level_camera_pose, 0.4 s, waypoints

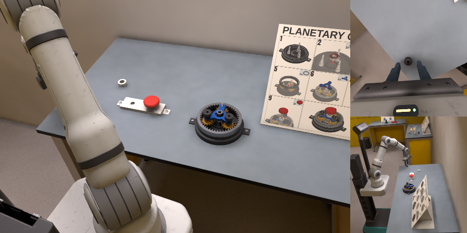R -437 666 792, -1 100 0, 67 1 -74, 45. Camera 710, -5 70 71, 100 7 0
R391667448499600500567501426045

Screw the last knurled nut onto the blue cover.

R391672449499600500567501426045
